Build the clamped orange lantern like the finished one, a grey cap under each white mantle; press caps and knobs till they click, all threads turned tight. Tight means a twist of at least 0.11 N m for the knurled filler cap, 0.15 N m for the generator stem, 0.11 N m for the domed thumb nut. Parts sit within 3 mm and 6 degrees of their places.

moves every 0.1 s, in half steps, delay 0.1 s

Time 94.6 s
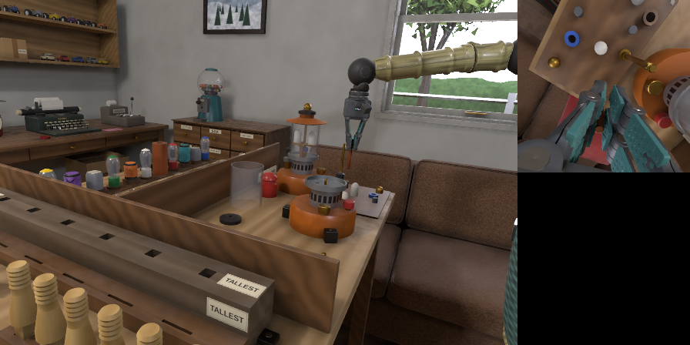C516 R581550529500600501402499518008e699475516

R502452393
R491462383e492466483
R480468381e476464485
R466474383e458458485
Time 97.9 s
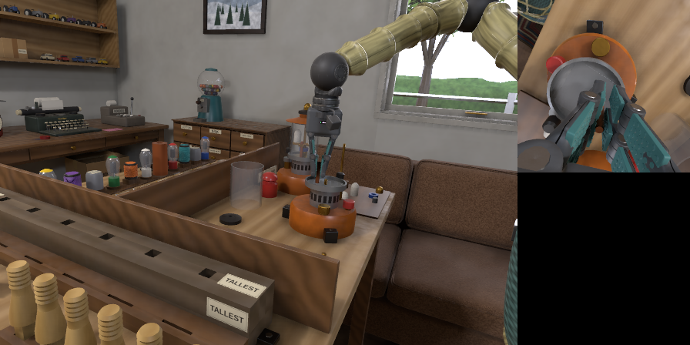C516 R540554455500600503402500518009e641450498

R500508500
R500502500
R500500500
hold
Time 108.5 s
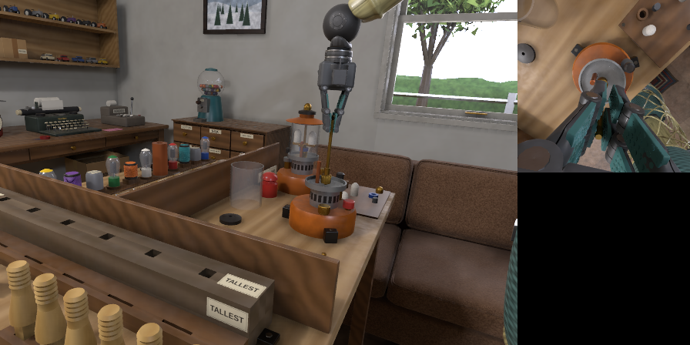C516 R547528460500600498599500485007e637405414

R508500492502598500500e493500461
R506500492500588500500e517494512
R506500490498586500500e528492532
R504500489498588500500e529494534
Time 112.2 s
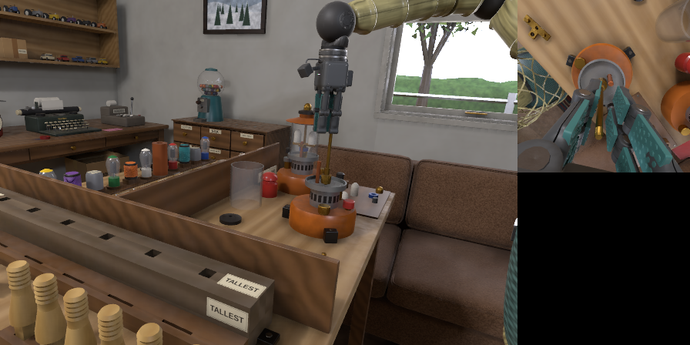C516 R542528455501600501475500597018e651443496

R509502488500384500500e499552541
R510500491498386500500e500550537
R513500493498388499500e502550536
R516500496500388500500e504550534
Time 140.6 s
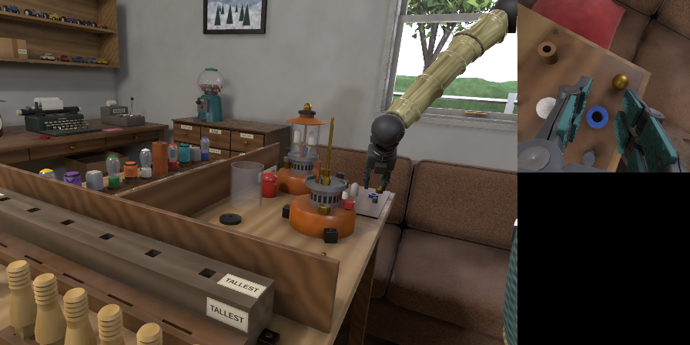C516 R599578514516581557596500473039e674448502

R500530498
R500528500
R500518500
R500508498
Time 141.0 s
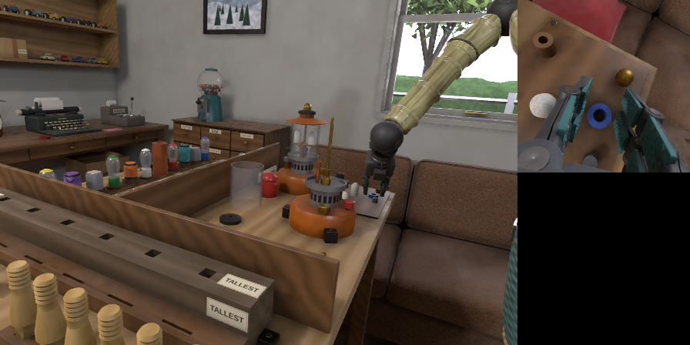C516 R599583514516581557596500473039e671450504

hold
R500500500
R500498500500502500461
R500498500
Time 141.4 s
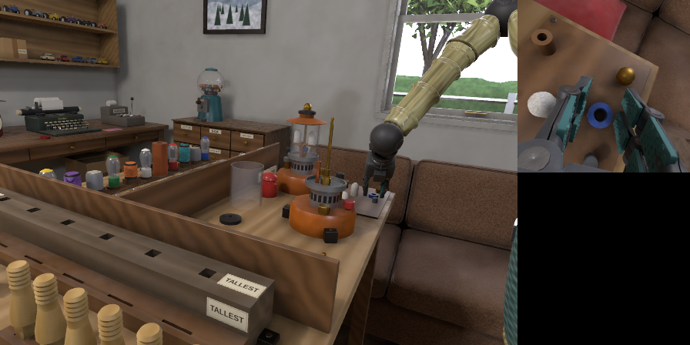C516 R599584514516581557596500473039e670450504

hold
hold
hold
hold
R495470495500494500500e521488491
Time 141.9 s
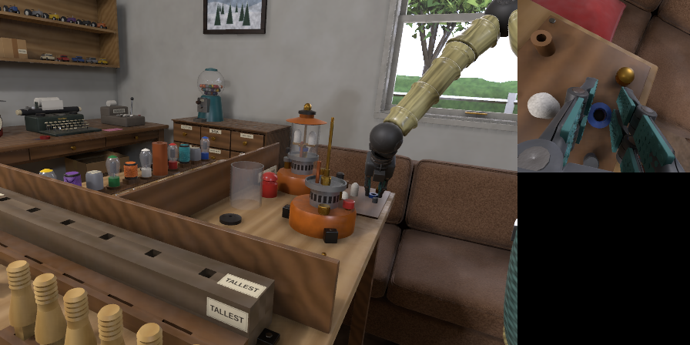C516 R599584514517581557596500473027e670450504

R489438488500488500500e538470477
R474412469500478500500e539456464
R456402453500468500500e535450457
R444400443500460500500e530452454
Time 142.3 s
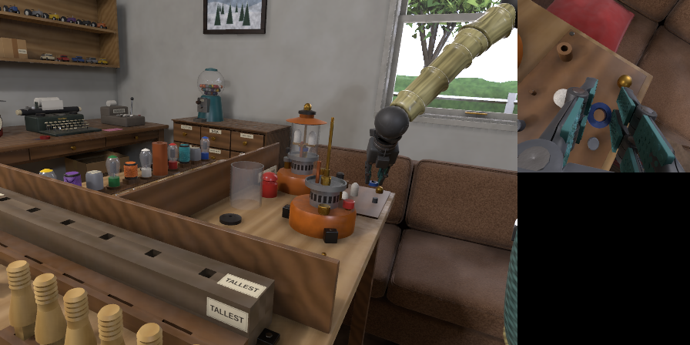C516 R595570509509581558599500485027e676445500

R440406438500454500500e531460456
R437410435500450500500e532468462
R433410434500448500500e534474469
R433412432500446500500e535480475
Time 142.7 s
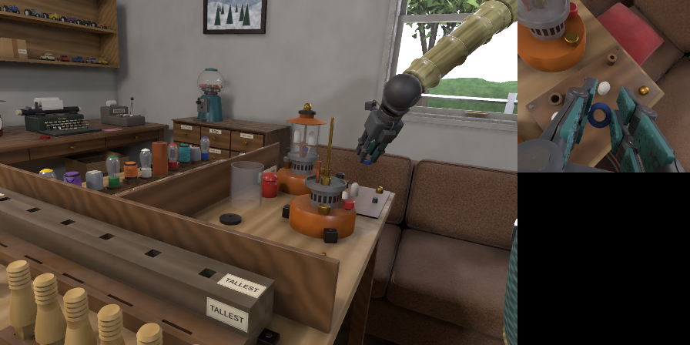C516 R582550496489580558598499519027e683435490

R432414430500444500500e534488480
R430416428498444500500e531516511
R430416428498446500500e523528527
R431418432499448502500e510516516
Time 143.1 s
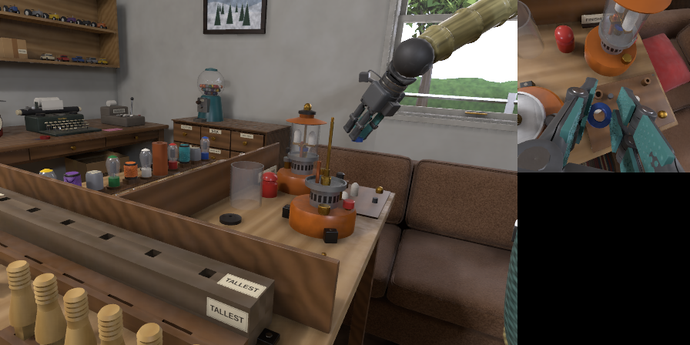C516 R568531481467581549583499556027e689433487

R430420428499450502500e496502501
R427424425500456502500e480494494
R429436426500462500500e468490493
R441460440498472500500e464492496
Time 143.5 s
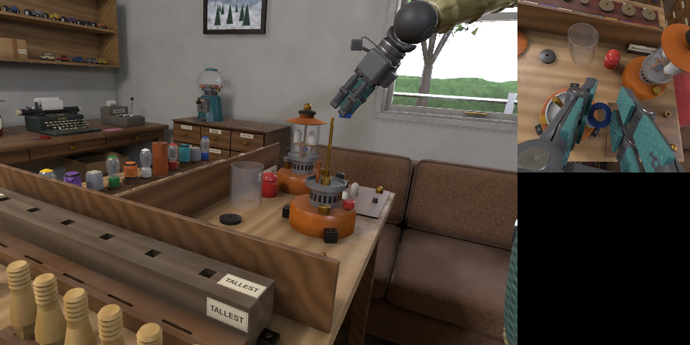C516 R553514465452580536559499581027e688433488

R457482455499480502500e467494500
R473506473499488502500
R487520487498492500500
R495516495
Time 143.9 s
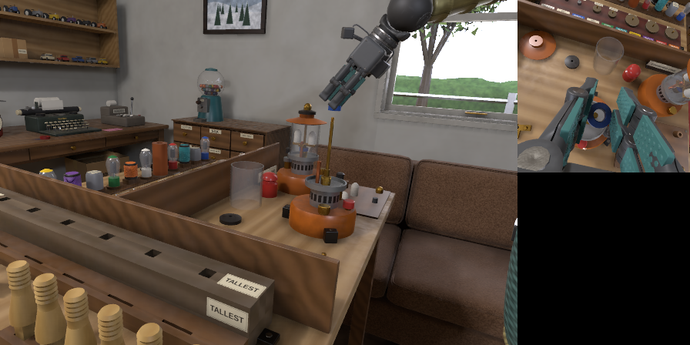C516 R545512457448580529548500588027e681432487

R498506499500498500500
R500500500
R500500500
hold
hold
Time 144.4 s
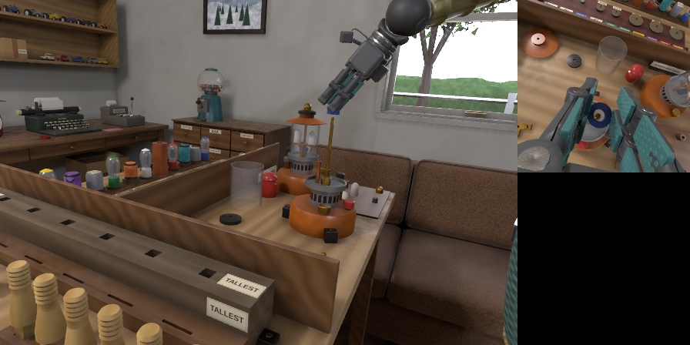C516 R545513457447580528547500588027e680432488

R500504500
R500510500
R500514500
R500516500
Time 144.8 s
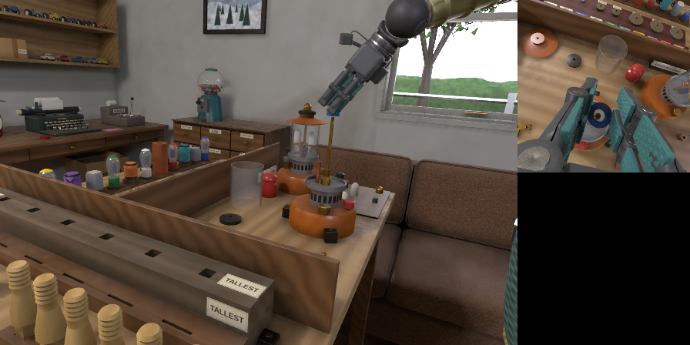C516 R545514457447580528547500588027e680432488

R500530498
R500546498e481508508
R500564498e473514515
R500576500e464514515
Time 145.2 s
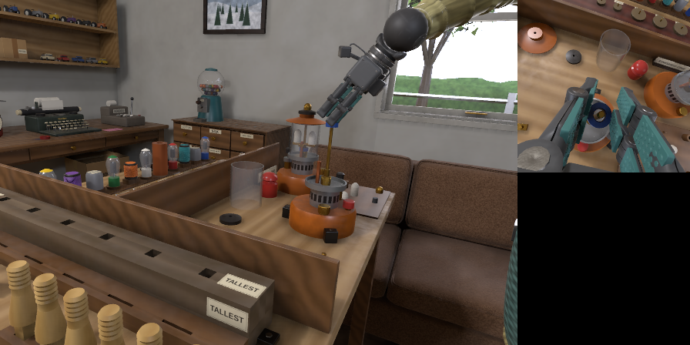C516 R545522456447580528547500588027e677433488

R500582500e460514515
R500582498e457518516
R500578500e457520518
R500570500e459522518
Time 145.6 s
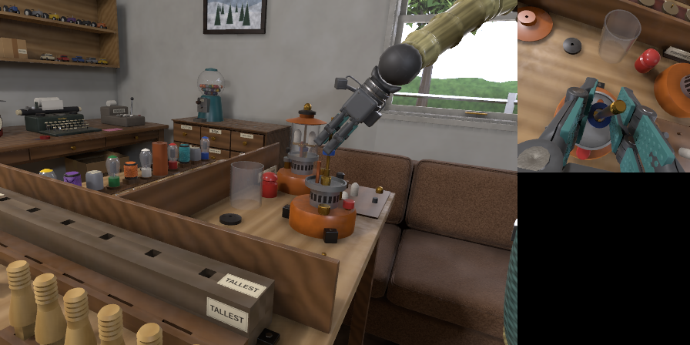C516 R545540456447580528547500588027e669436492

R501552498e470518513
R501534498e479514509
R500522500
R500518500
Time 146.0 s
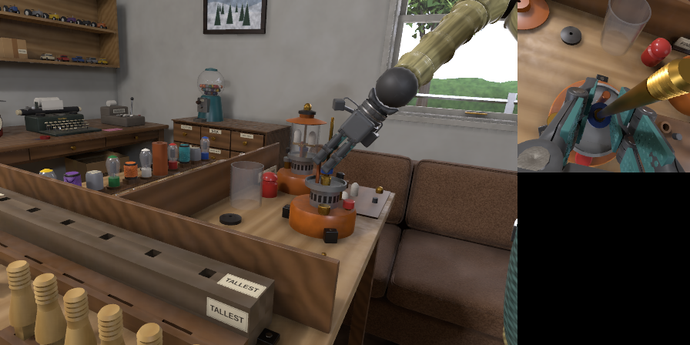C516 R545550456447580528547500588027e662440495

hold
hold
hold
R500502500500500500512
hold
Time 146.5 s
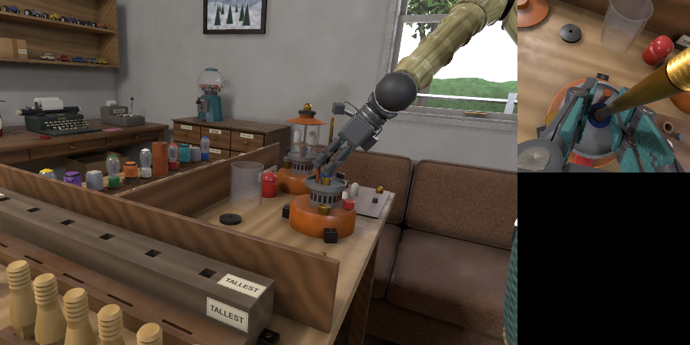C516 R545552456447580528547500588027e661441496

R498500499
hold
hold
hold
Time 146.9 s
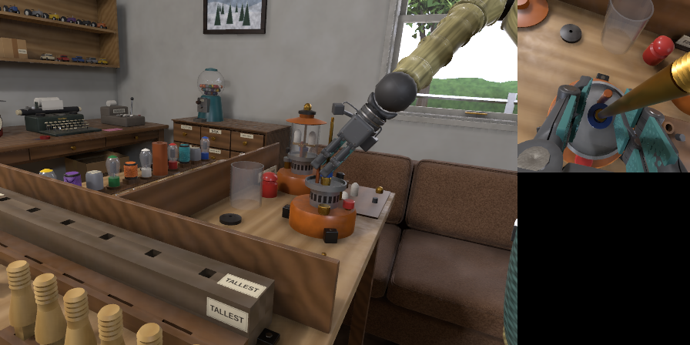C516 R545552456447580528547500588039e660441496

R500470500
R500436500
R501400498e558468474
R501382498e566470474
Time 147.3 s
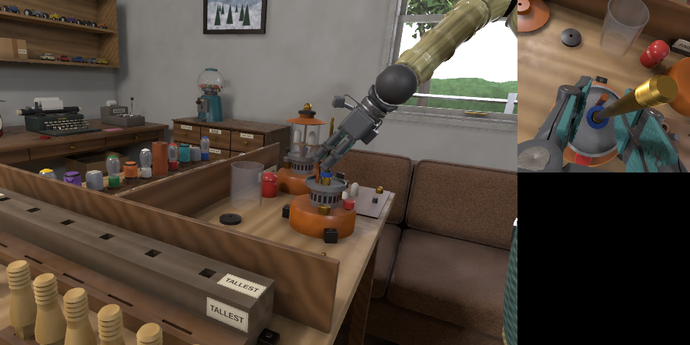C516 R545546457447580528547500588039e664438493

R502380501e564474475
R507388503e559482480
R527410508499500496500e567498495
R554436518496500491500e578516508
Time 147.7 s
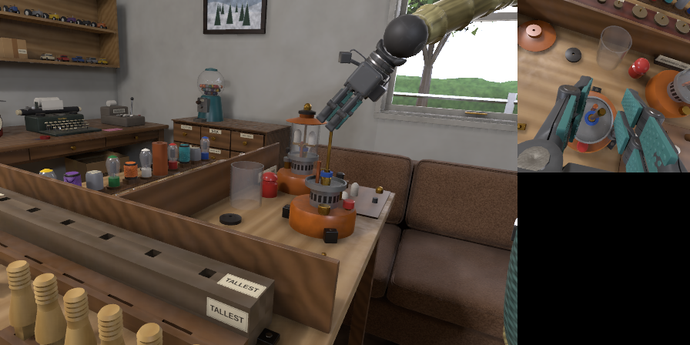C516 R546521457447580528547500588039e678433488

R579474537490500484500e588538525
R594506552488498476500e587554537
R596542560484498469500e570564545
R593564562481498463483e552566545
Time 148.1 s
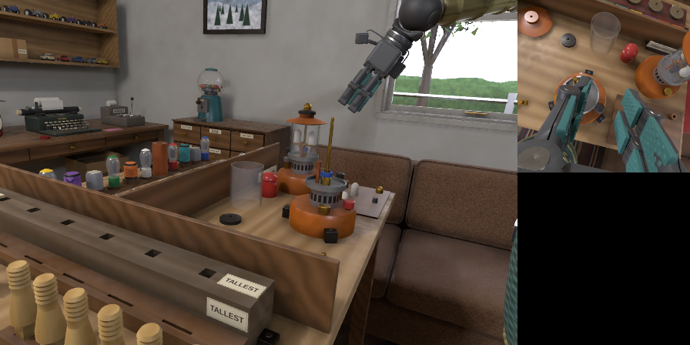C516 R561513464456587523546500589039e696440493

R583582565481498461500e533564544
R575592565483498461500e516558541
R566600563483498463500e502552536
R557604560485498464500e496548534
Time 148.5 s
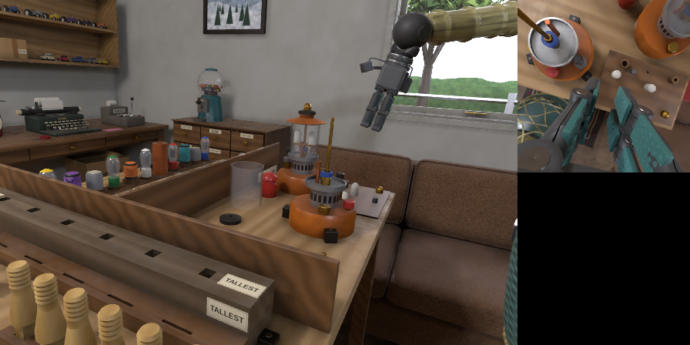C516 R579529477480598509544501590022e705454503

R551608560489500472500e498552535
R545612559493500481500e503552532
R540614556e511554528
R532614550e512556526
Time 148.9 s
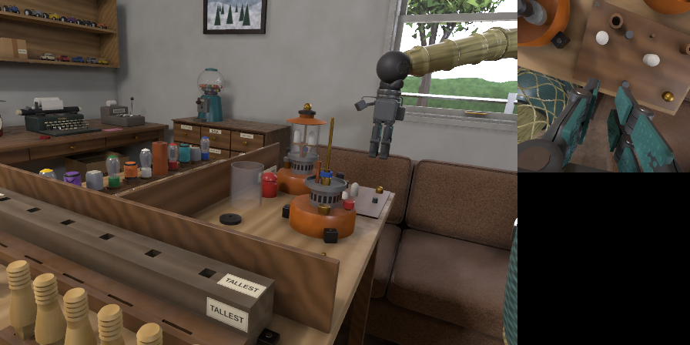C516 R590552490500600499543501590022e706466510

R522612542e505550523
R516602533e497542521
R508572519e495528515
R504540507
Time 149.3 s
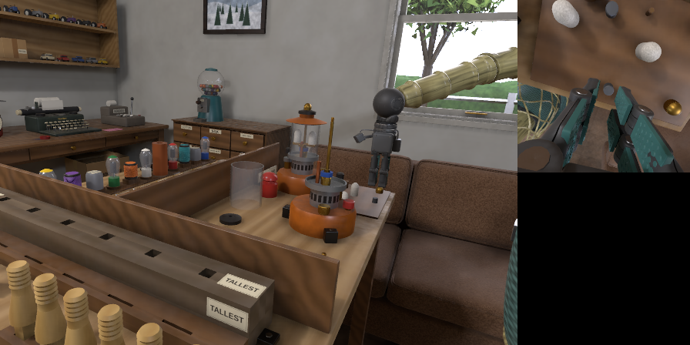C516 R596575499501600499543500590022e707476515

R500516500
hold
hold
hold
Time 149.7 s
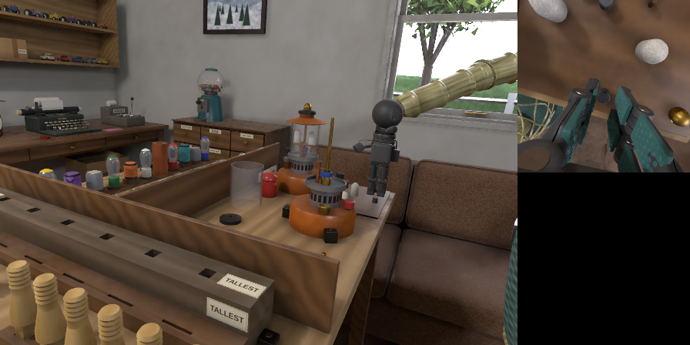C516 R596580500501600500543500590022e706478516

R500516500
R500532500
R500532500500500498500
R500520498
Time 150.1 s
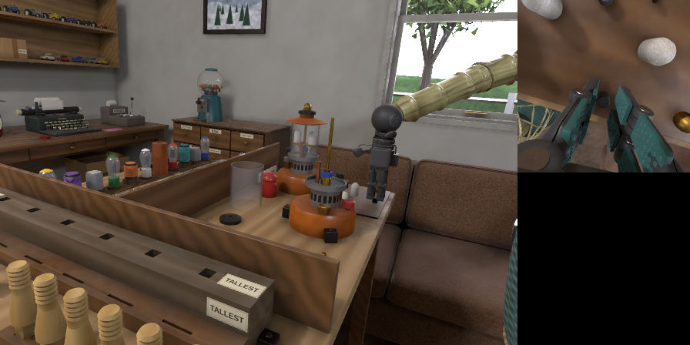C516 R596585500501600500543500590022e705479517

R500508498
hold
hold
R500500500500500500478
hold
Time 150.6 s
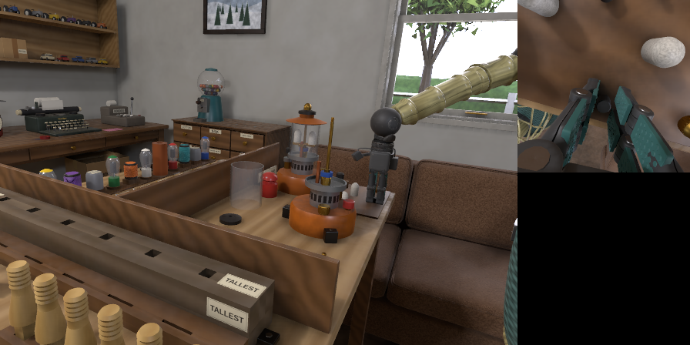C516 R596587500502600499543500590022e704479517

hold
hold
hold
hold
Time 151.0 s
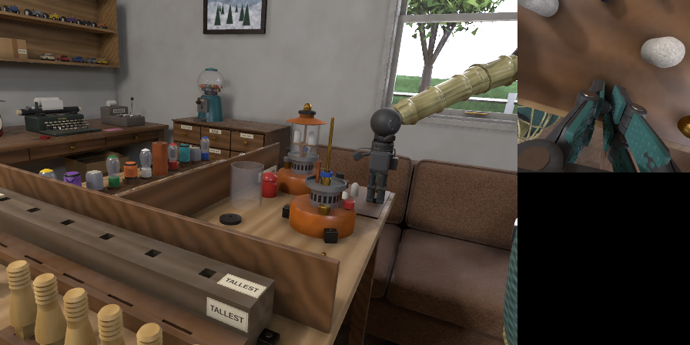C516 R596587500502600499543500590011e704479517

R498474492500498500500e507496496
R493448481500494500500e510486491
R485434452500490500500e493468487
R476436425500484500500e472456486
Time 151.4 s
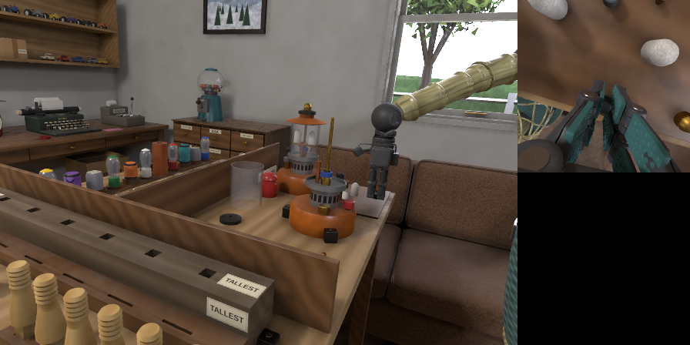C516 R596581499501600499541500591011e705478516

R465442405500480500500e452448487
R459452397500478500500e433448487
R452464392500476500500e419448486
R450472391498474500500e410452484
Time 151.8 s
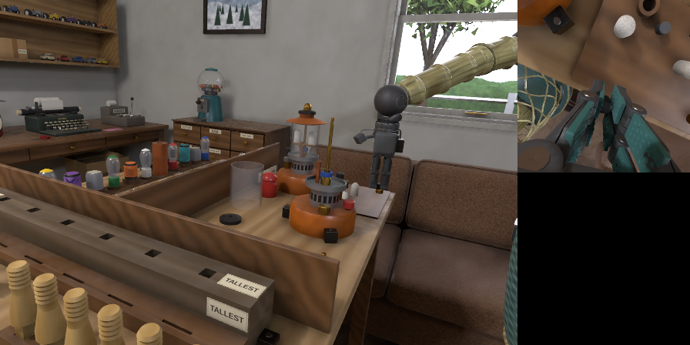C516 R589569480501600501528499596011e695467513

R445476390498472500500e401454482
R443482390498470500500e394458478
R439488391498470500500e387464475
R438492391496470501500e384470472
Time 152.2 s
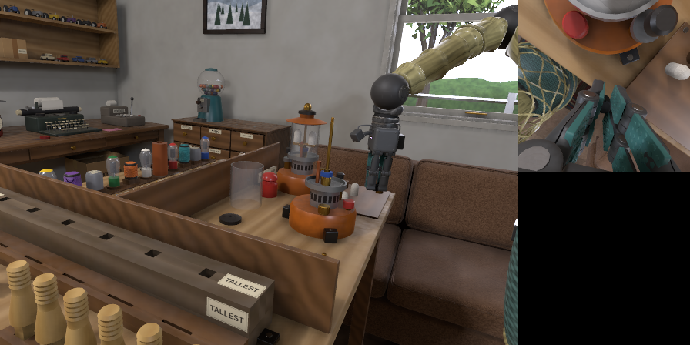C516 R578563457501600501508498600011e674456509

R436498394496470501500e379476467
R434502394498470500500e376484463
R430506395498470500500e375492459
R429512398498470500500e376500455
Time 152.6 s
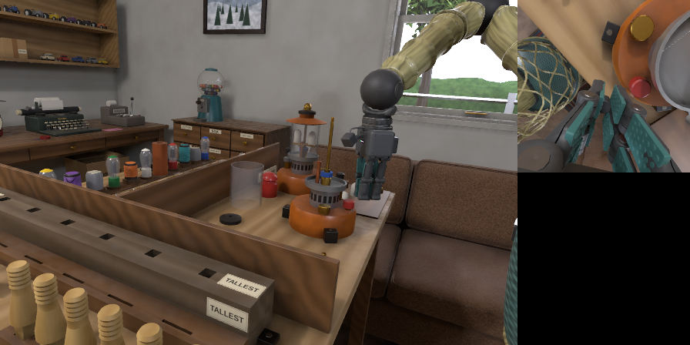C516 R565562434501600501486499599011e648450501

R427518400498472500500e377506451
R424524403499474502500e377512449
R423534407499476502500e379522446
R426544413499478502500e384530445
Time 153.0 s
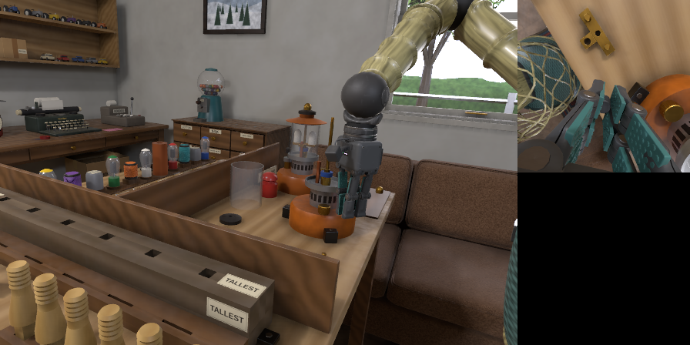C516 R550566413502600501466499594011e621451490

R434554427498480500500e398536452
R446558445499484502500e415538460
R468548468499490502500e445532476
R487532487
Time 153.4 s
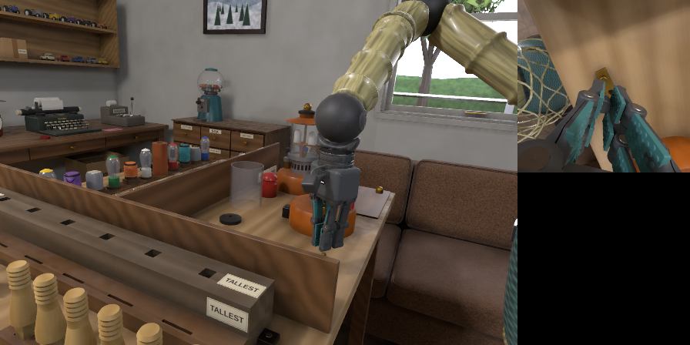C516 R536576398502600501453500588011e598458479

R495516497
hold
hold
R500500500
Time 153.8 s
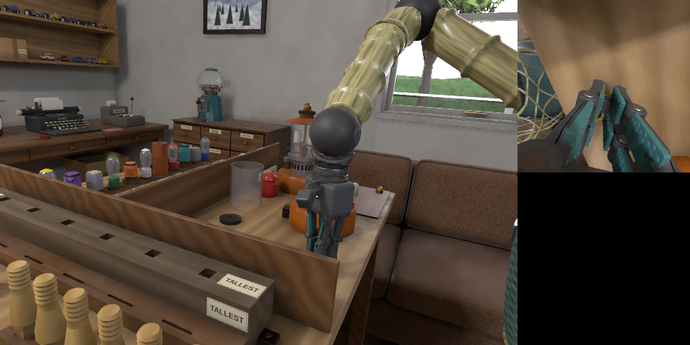C516 R534581396501600500451500587011e595460477

hold
R500506500
R500512500
R500514500
R500514500
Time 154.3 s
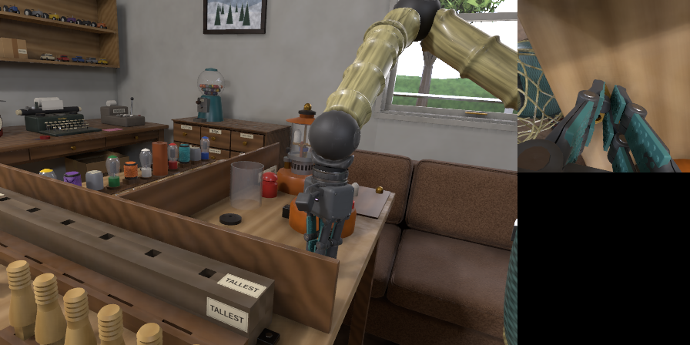C516 R534582396501600500451500587011e594460477

R502518500
R502522500500498500500e490514500
R500522500e487516499
R500520500e489512498
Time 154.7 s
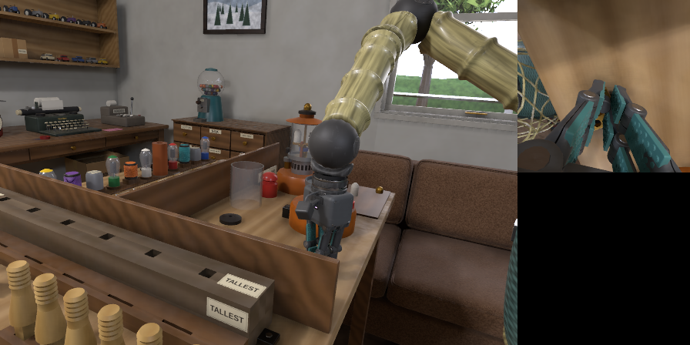C516 R534586396501600501450500587011e593462477

R500520500
hold
R500510500
R500502500
R500500500
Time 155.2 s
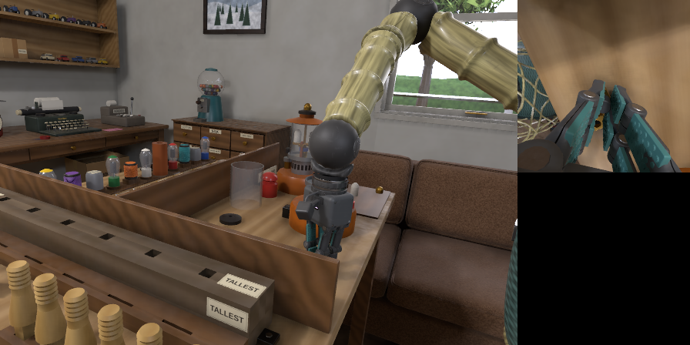C516 R534586396500600500450500587011e593462477

hold
hold
R500500498500500500511
hold
hold
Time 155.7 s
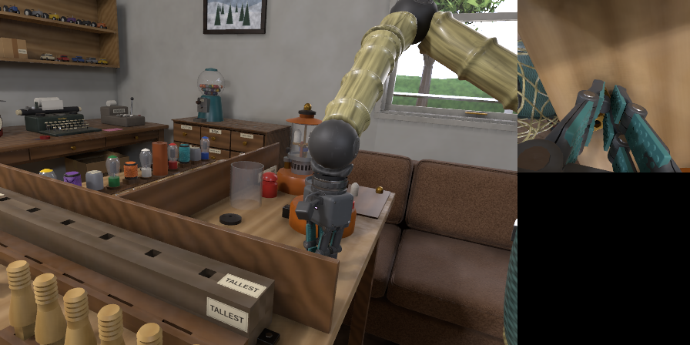C516 R534586396501600500450500587017e593462477

R500500500
hold
hold
R505470503e516488507
R510440508e536474514
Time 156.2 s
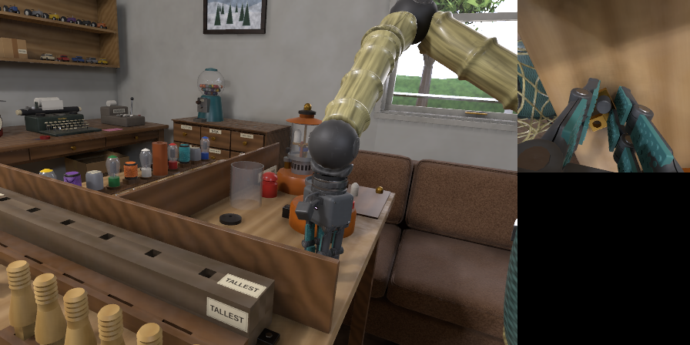C516 R534586396501600500450500587022e593462477

R531420526e567462530
R552416547500498500500e591462544
R565418567500496500500e613468560
R570428580500496498500e622478566
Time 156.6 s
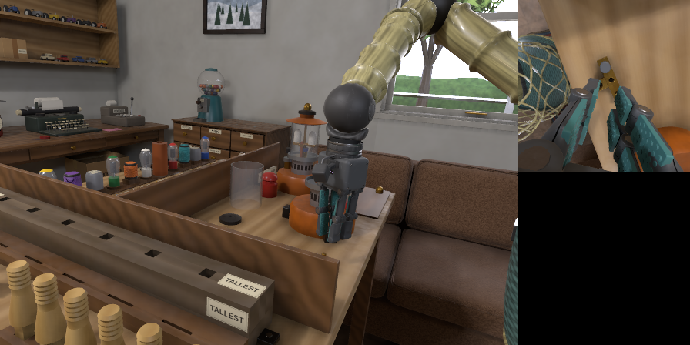C516 R542568403500600500450500586022e606455483

R571438592500494498500e631490568
R567448601e635502567
R563458611501496498500e634514563
R558466616501494498500e631524558
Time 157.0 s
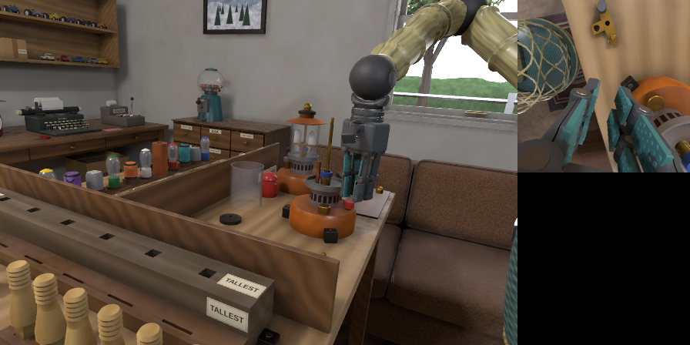C516 R557556424500600500447500585022e634452498

R551474620502494500500e627532552
R547484622502494500500e620540548
R540494626501494498500e608546540
R532502628501494498500e596550533
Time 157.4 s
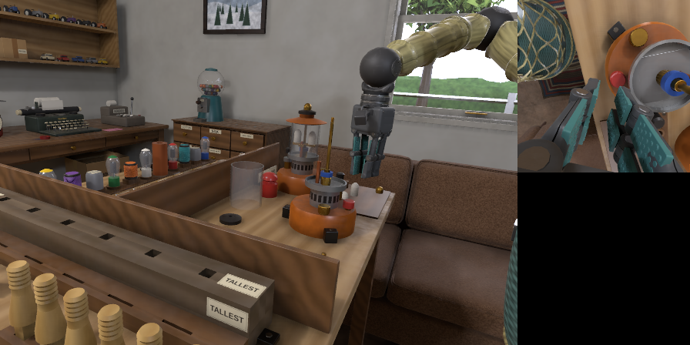C516 R568551449500600500443500582022e662459510

R524512630e583552528
R517522632502496500500e568550525
R508534630502494500500e551550523
R501544625502494500500e536548520
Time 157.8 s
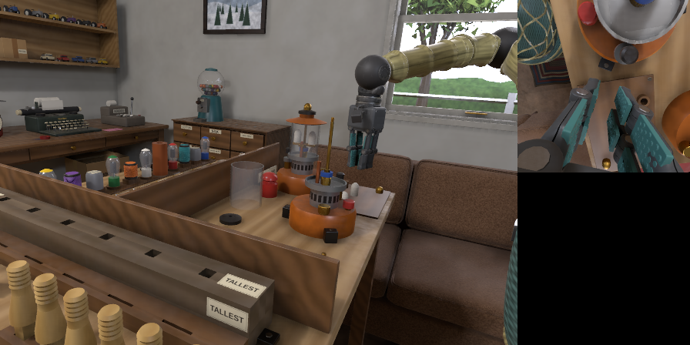C516 R572554477500600500440500580022e681471517

R493560619502496500500e517546519
R486572608502496500500e498544519
R486582579e488540517
R487582550504498499500e481536515
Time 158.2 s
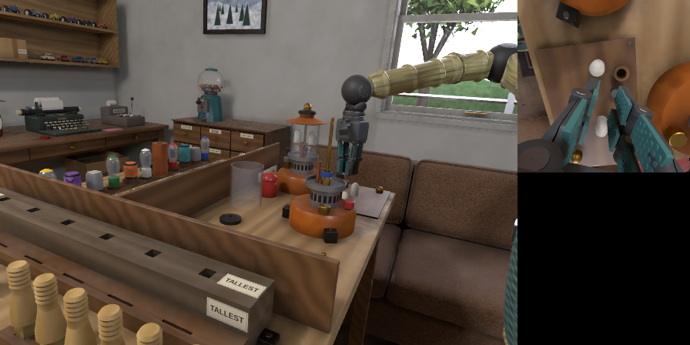C516 R570567501500600499437501578022e686481521

R493568524
R497550507
R500526498
R500510498
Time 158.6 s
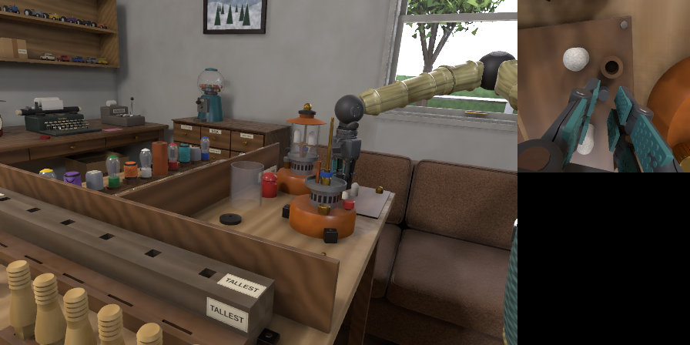C516 R569580505501600501437500577022e682487523

hold
hold
R500516498500498500500
R500530498
R498532500
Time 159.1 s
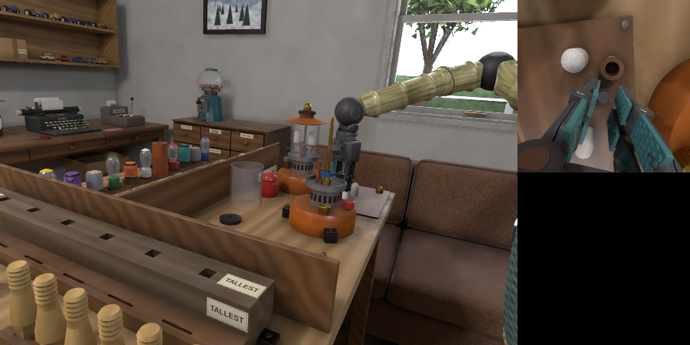C516 R569582505501600501436500577022e682487524

R500520500
R500510498
hold
R500500500
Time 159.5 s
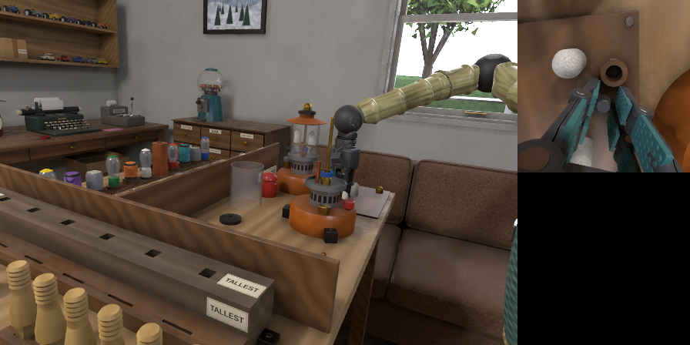C516 R569587505501600501436500577022e680489524

R500500500500500500478
hold
hold
hold
